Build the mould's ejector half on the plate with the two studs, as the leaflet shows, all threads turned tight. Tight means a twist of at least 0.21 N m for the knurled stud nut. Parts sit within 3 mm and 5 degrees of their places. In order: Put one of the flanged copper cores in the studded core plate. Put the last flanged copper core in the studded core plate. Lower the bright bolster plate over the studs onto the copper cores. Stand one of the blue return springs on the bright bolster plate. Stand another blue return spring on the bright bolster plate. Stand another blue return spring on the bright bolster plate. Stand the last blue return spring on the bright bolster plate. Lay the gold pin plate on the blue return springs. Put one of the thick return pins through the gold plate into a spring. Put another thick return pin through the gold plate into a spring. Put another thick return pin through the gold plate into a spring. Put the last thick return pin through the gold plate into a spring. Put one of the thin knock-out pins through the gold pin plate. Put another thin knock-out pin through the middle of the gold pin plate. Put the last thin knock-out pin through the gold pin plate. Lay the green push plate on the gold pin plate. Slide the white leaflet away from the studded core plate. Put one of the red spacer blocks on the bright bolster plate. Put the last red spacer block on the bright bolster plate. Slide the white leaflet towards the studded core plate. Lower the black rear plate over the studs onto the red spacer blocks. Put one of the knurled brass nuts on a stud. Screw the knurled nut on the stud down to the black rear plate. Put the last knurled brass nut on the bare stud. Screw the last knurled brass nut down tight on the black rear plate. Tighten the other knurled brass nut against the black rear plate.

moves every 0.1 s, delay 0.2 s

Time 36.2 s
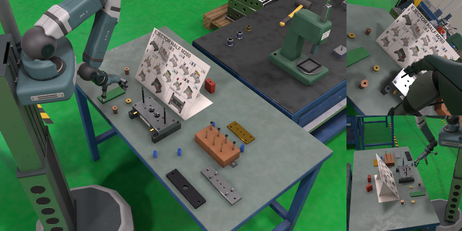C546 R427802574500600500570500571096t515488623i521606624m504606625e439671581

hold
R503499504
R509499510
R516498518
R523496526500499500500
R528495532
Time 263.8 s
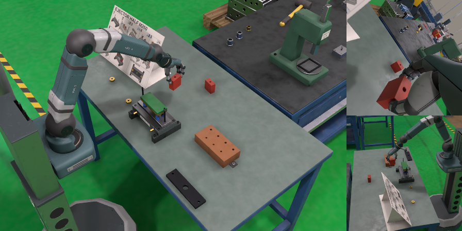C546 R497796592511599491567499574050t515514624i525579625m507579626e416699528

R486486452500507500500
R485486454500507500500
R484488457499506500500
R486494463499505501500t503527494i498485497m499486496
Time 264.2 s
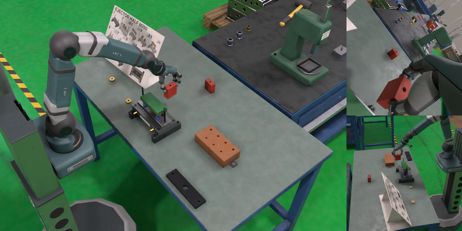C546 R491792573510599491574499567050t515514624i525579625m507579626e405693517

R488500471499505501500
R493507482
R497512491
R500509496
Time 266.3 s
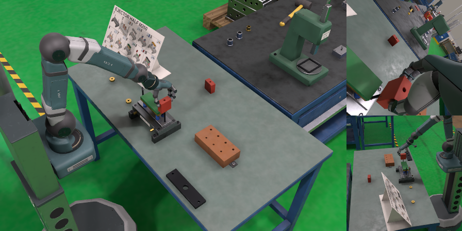C546 R486798558508599488578501562050t515513625i524578625m507579625e399692511

R500526500
R499530500
R499529500
R500524500
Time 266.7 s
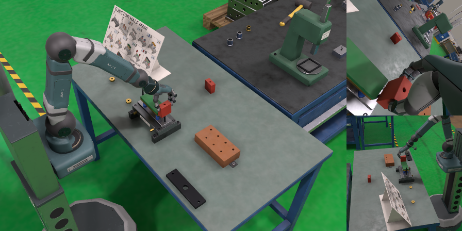C546 R486806558508599488578501562050t515513625i524578625m507579625e404693514

R500518499t501522496i499489499m500490498
R500509499t500507500i500496500m500497500
Rt500499500i500501500m500501500
Rt500497500i500503500m500503500
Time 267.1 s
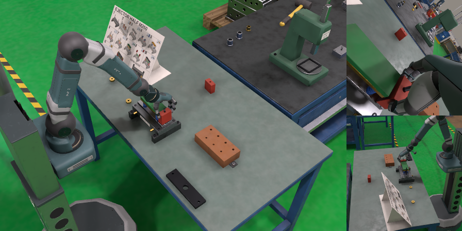C546 R486817558508599488578501562050t515513625i524578625m507579625e412695518

R499500500t500495500i500505500m500505500
Rt499493500i500508500m500507500
Rt500496500i500505500m500505500
Rt500499500
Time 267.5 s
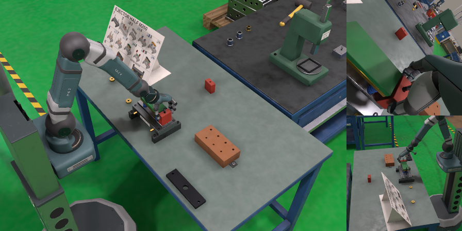C546 R486818558508599488578501562057t516510625i524582626m507582626e413696518

Rm499500500
Rt500501500
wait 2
R500495500
R500490500
R500484500
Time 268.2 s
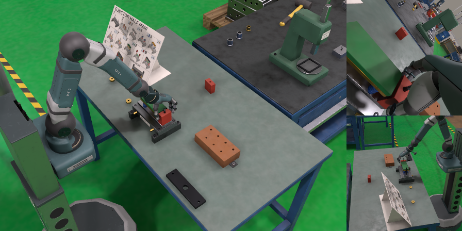C546 R486818558508599488578501562065t515506625i524587626m506587626e413696518

R501478500
R505467504501501499500
R510460508503502499500
R520469517506504499500
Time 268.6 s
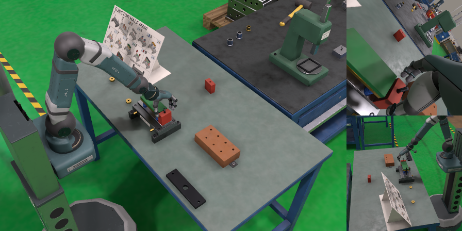C546 R486812558508599488578501562065t515506625i524587626m506587626e408694516

R529485526508506499500t500498500i500502500m500503500
R535502533510507499500
R536510536511507498500
R535514537511507498500
